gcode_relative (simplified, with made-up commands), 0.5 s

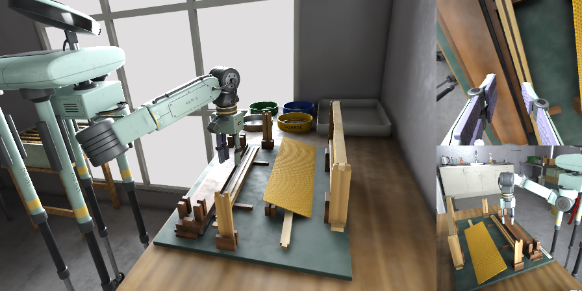R 656 -13 106, -1 0 -100, 95 -31 -1, 39. Base. Camera 913 -787 514, -32 85 -41, 94 31 -10

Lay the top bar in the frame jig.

G91 G1 X25.8 Y-0.3 Z-15.9 A0.2 B-0.5 C15.7 S38.7
